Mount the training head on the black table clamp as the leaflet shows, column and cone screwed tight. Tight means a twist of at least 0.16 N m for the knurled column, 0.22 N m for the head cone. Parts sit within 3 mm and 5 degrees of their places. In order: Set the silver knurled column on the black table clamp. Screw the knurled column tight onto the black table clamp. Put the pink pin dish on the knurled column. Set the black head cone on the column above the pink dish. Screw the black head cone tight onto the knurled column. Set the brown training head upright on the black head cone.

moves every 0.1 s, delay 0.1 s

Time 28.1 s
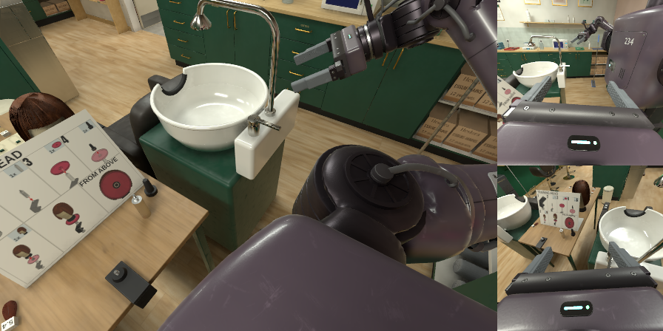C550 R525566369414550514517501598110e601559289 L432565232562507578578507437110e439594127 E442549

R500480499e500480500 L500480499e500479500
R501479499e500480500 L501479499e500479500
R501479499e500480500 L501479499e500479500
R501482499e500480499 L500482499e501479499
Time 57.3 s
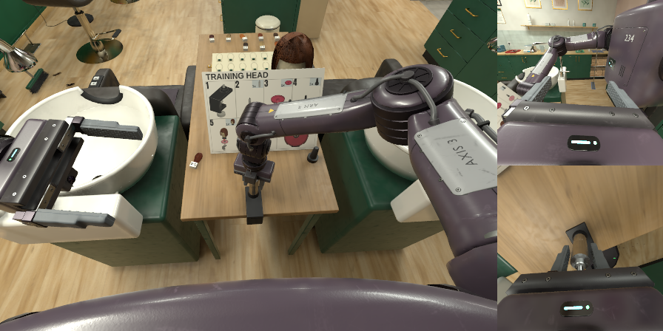C558 R505673341501600500599499489040e559559313 L463565288600507495494507400110e382592220 E497557

R501499499500448501500
R501499499500448500500e494495500
R501499499500448500500e498502500
R501499500500449500500e498502500
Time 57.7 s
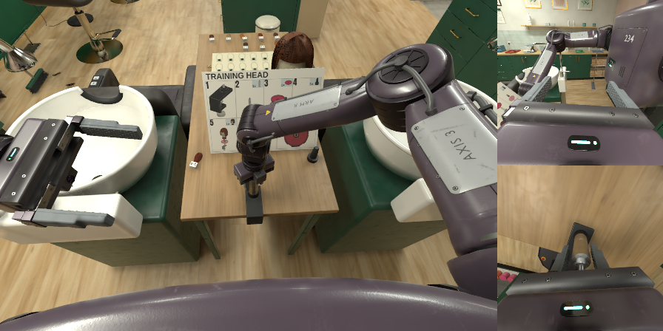C558 R505673341500600500577500563040e557556314 L463565288600507495494507400110e383592220 E497557

R501500500500448500500e497502500
R501500499500448500500e497501500
R501499498500448500500e497499500
R501499499500448500500e497500500
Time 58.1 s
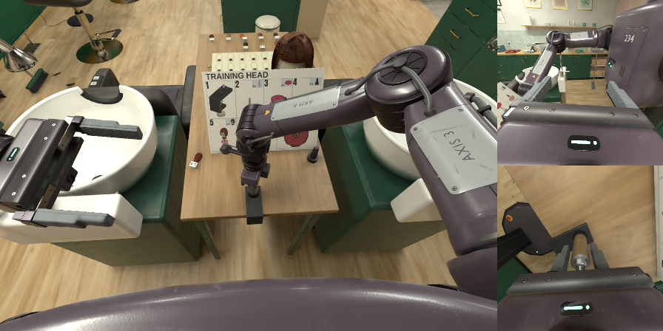C558 R505673341501600500499500600040e556555314 L463565288600507495494507400110e383592219 E497557

R501499499500448500500e500501499
R501499499500448501500
R501499499500459500500
R501499499500481500500
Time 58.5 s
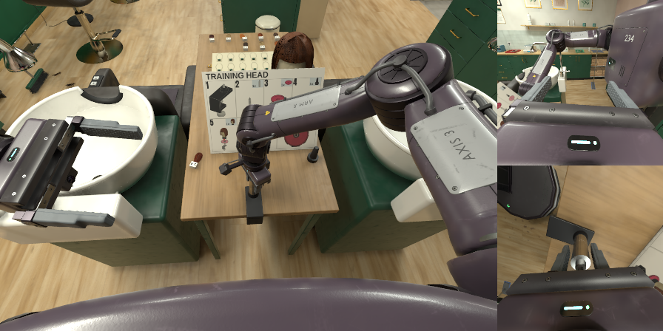C558 R505672341500600500437500578040e555553314 L463564288600507495494507400110e382592220 E497557

hold
hold
R502499499500500500482
hold
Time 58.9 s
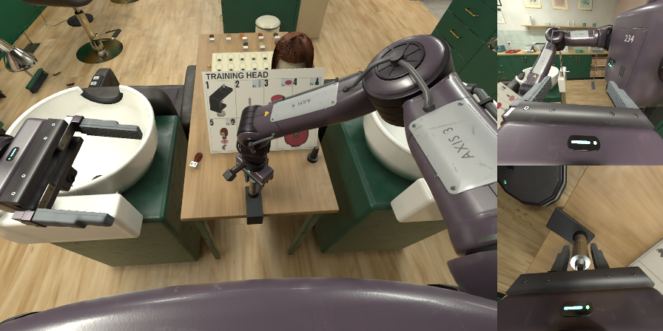C558 R505672341500600500430500571040e555553314 L463564288600507495494507400110e382592220 E497557

hold
hold
hold
hold
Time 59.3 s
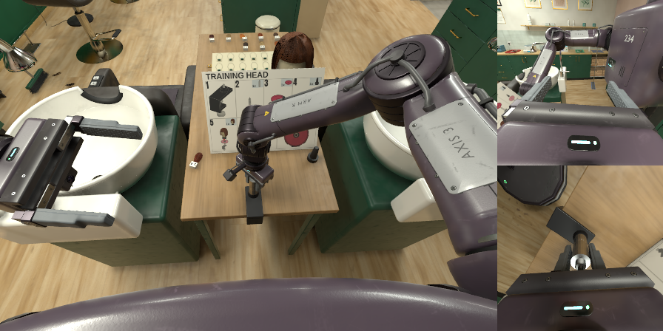C558 R506672341500600500430500571029e555553314 L463564288600507495494507400110e383592220 E497557

hold
hold
R501500499500512500500
R501500499500533500500
R501500499500548500500
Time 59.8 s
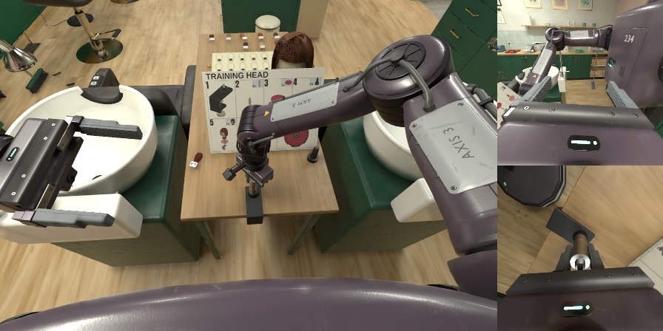C558 R505672341500600500448500585029e556555314 L463564288600507495494507400110e383592220 E497557

R501500499500552500500
R501500498500552500500
R501500498500552500500
R501500498500552500500
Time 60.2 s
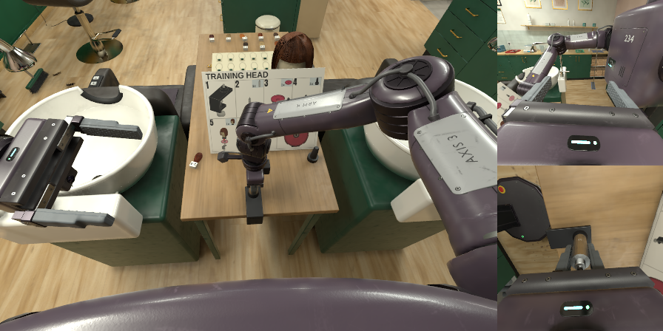C558 R505672341500600500525500597029e561562313 L463564288600507495494507400110e383592219 E497557

R501500498500552500500
R501500498500552500500
R501500498501552500500
R501500498501552500500
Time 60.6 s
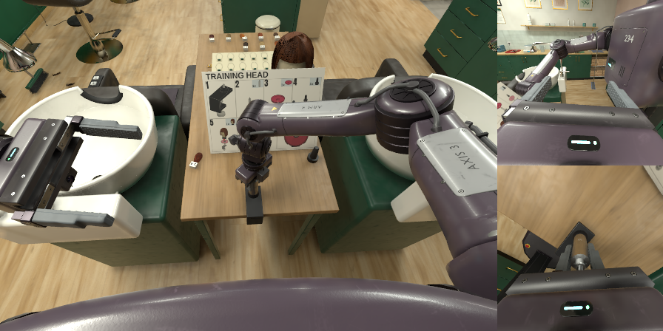C558 R505672341500600500581500558029e564569311 L463564288600507495494507400110e383592219 E497557

R501500498501552500500
R501500498501552500500
R501500498500552500500
R501500498500552500500
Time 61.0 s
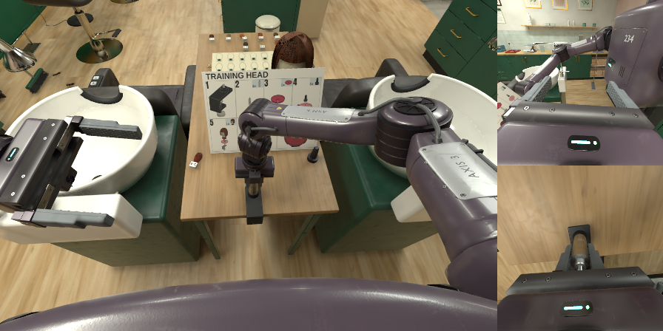C558 R505672341500600500596500473029e566575309 L463564288600507495494507400110e383592219 E497557

R501500498500552500500
R500500498500552500500
R500500498500552500500e498509496
R500500498500552500500e498502499
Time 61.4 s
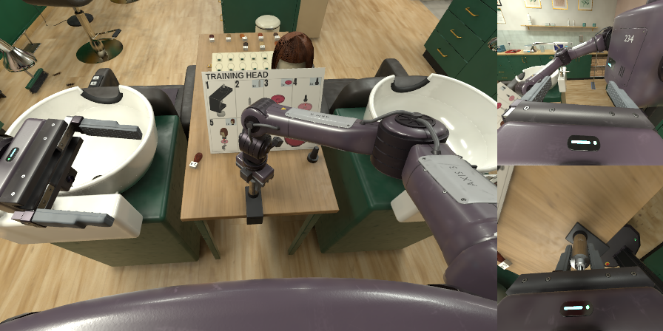C558 R505673341500600500556500417029e567580307 L463564288600507495494507400110e382592219 E497557

R500500498500552500500
R500500498500552500500e498501500
R500500498500552500500e498497501
R500500498500552500500e497499501
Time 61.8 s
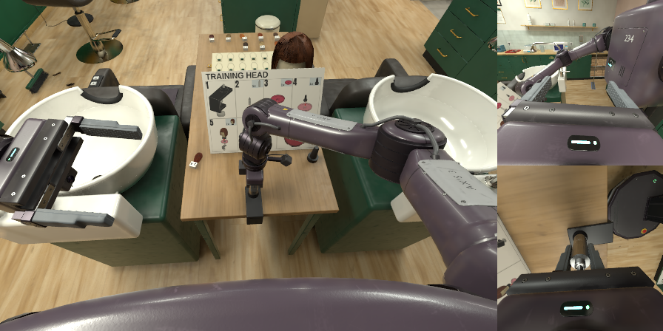C558 R505673341500600500470500405029e567581307 L463565288600507495494507400110e382592219 E497557

R500500498500552500500e497501500
R500500499500552500500e497501500
R501500499500552500500e497502500
R501500499500540500500e497499501
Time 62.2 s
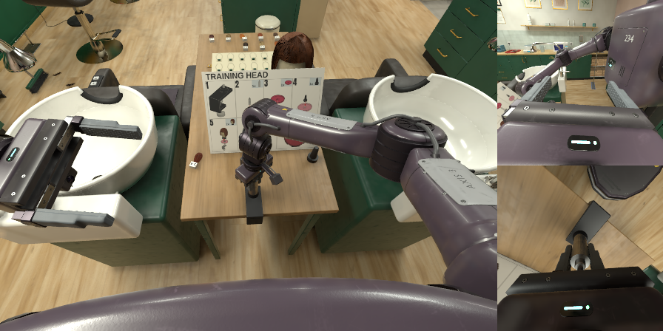C558 R505673341500600500416500446029e567581307 L463565288600507495494507400110e382592220 E497557

R501500499500520500500
hold
hold
R501500499500499500511
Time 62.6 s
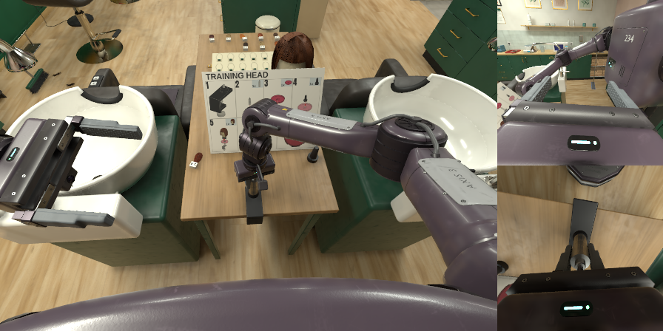C558 R505673341500600500404500471029e567581307 L463565288600507495494507400110e382592220 E497557

hold
hold
R501500499500500500500
R501499499500497500500
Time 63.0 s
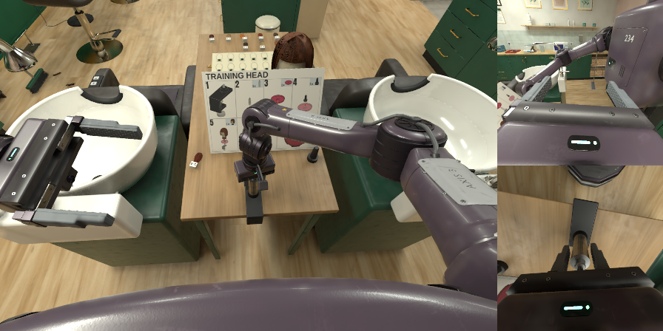C558 R505673341500600500404500470040e567581307 L463565288600507495494507400110e382592220 E497557

R501499499500478500500
R500499499500458500500
R501499499501449500500
R501499499501448500500e496485506
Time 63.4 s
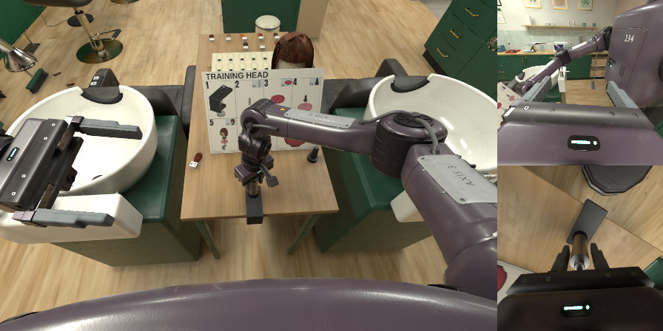C558 R505673341500600500433500426040e566578308 L463565288600507495494507400110e382592220 E497557

R502499499500448500500
R501498499500448500500
R501499499500448500500
R501499499500448500500
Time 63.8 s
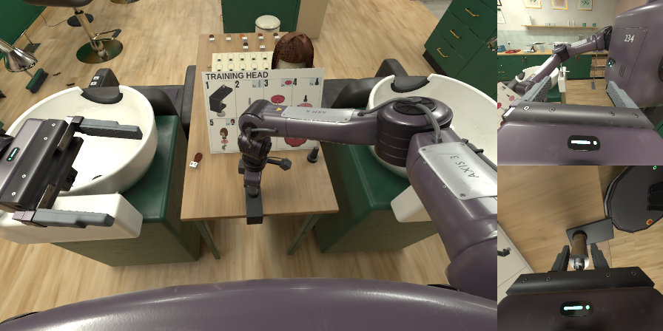C558 R505673341500600500516500401040e565572311 L463565288600507495494507400110e382592220 E497557

R501499499500448500500e492484505
R501499499500448500500
R501499499500448500500
R501499499500448500500
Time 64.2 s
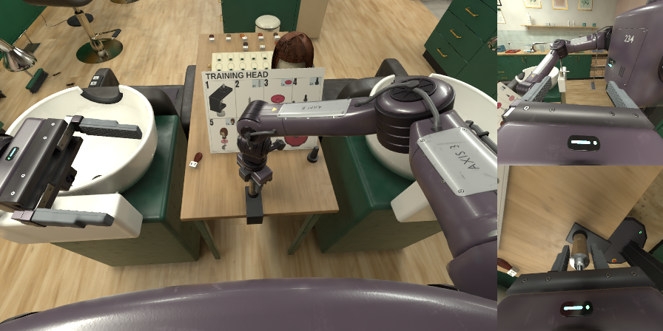C558 R505673341500600500576500435040e562565312 L463564288600507495494507400110e383592220 E497557

R501499499500448500500
R501499499500448500500e489484502
R501500499500448500500
R501499499500448500500
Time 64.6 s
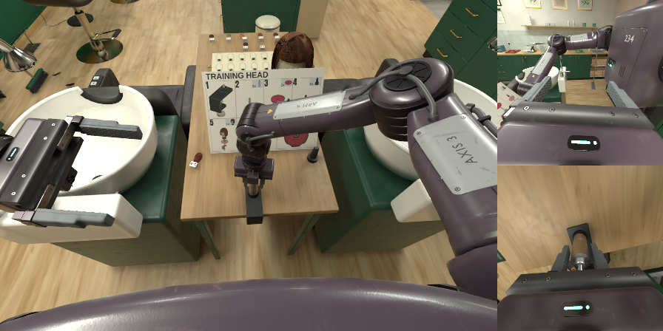C558 R505673341501600500600499509040e558558313 L463565288600507495494507400110e382592219 E497557

R501499499500448500500e493494501
R501499499500448501500e498500501
R502500499500448501500e499501501
R502499499500448500500e496500501
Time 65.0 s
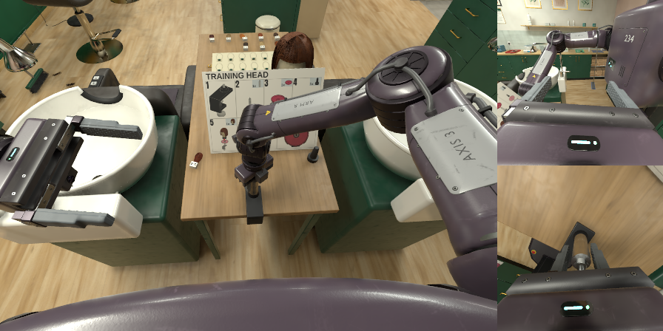C558 R506673341500600500555500583040e557556314 L463565288600507495494507400110e382592220 E497557

R501499499500448500500e495500501
R500499499500448500500e499501499
R501499499500448500500e498501500
R501500499500448500500e499504500
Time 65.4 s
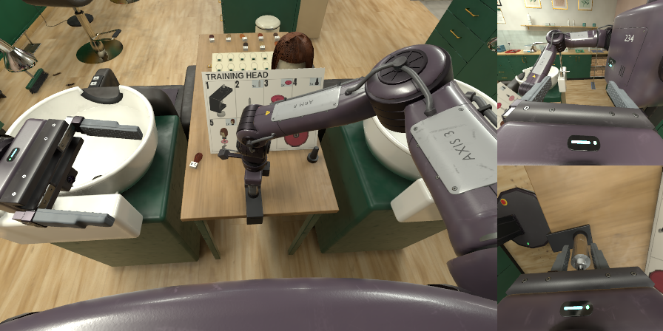C558 R505673341500600500479500598040e557556314 L463565288600507495494507400110e383592220 E497557

R501499500500448500500
R502500499500452500500e493494500
R501499499500470500500
R501499498500490500500
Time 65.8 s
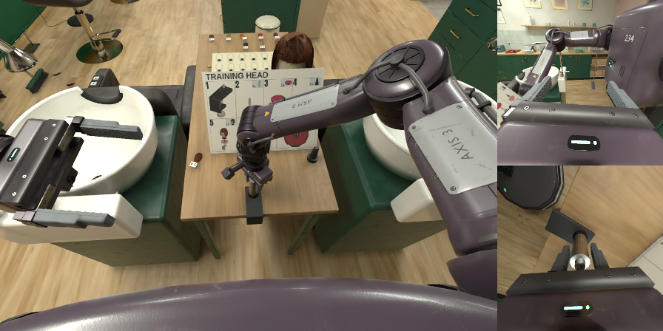C558 R505673341500600500431500572040e555554314 L463565288600507495494507400110e383592220 E497557

hold
R501499500500500500483
hold
hold
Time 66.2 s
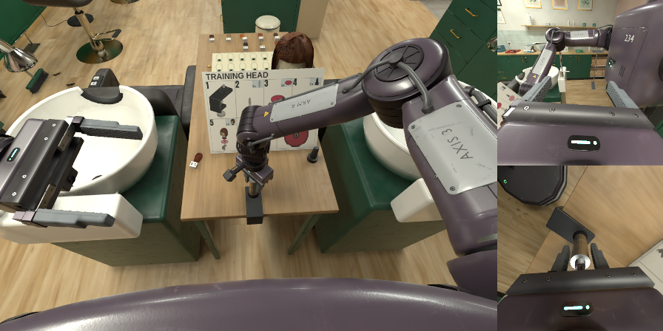C558 R505673341501600500430500571040e555554314 L463565288600507495494507400110e382592220 E497557

hold
hold
hold
R501500499500504500500
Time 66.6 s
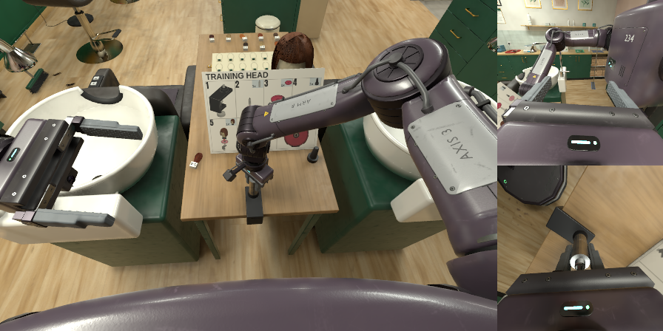C558 R505673341501600500430500571029e555554314 L463565288600507495494507400110e382592220 E497557

R501500499500522501493
R501500498500542501504
R501500498500551500500
R501500498500552500500
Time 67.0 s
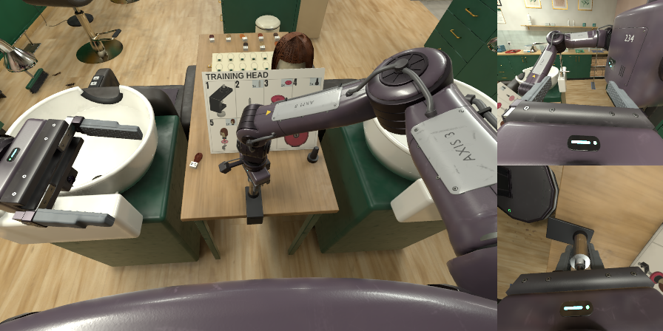C558 R505673341500600500486500599029e558558313 L463565288600507495494507400110e382592219 E497557

R501500498500552500500
R501500498500552500500
R501500498500552500500 L501499498
R501500498501552501500
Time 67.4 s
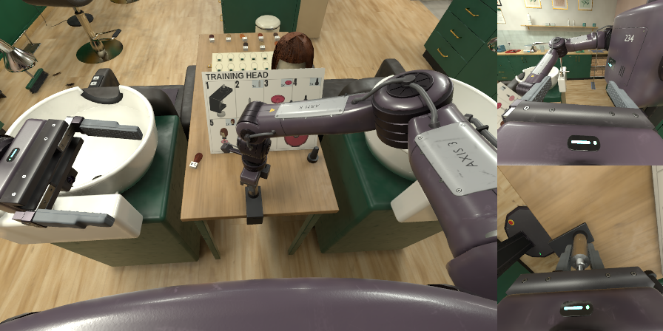C558 R505673341501600500553500585029e562565312 L463565288600507495494507400110e383592219 E497557

R501500498501552501500
R501500498500552500500
R501500498500552500500
R501500498500552500500
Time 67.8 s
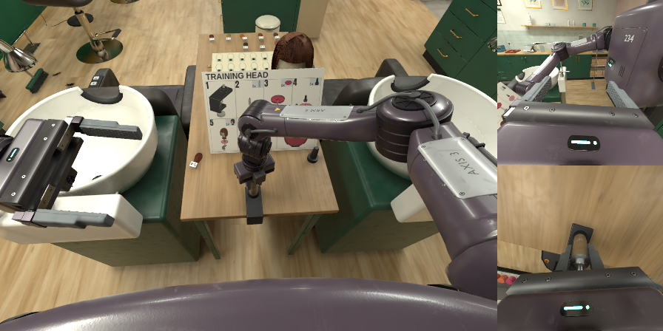C558 R505673341500600500599500512029e565572310 L463565288600507495494507400110e383592219 E497557

R501500498500552500500
R501500498500552500500
R501500498500552500500e499510497
R501500498500552500500
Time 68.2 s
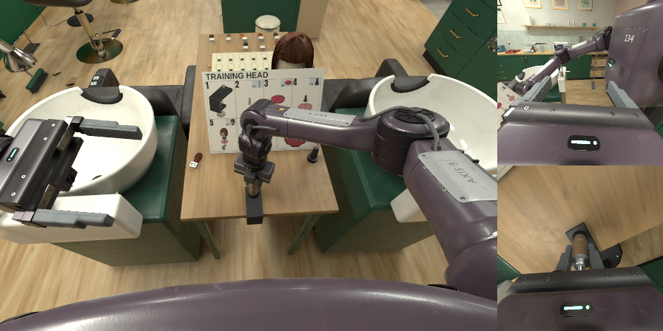C558 R505673341500600500578500437029e566577308 L463564288600507495494507400110e382592219 E497557

R501500498500552500500
R501500498500552500500
R501500498500552500500e497503499
R501500498500552500500
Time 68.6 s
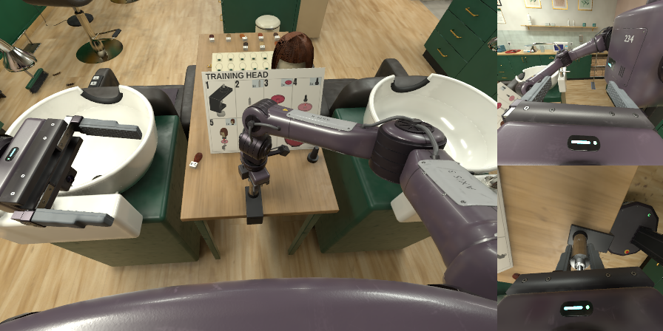C558 R505673341500600500520500402029e567581307 L463564288600507495494507400110e382592219 E497557

R500500498500552500500e497500500
R500500498500552500500e497497502
R500500498500552500500e497499501
R501500498500552500500e498501500
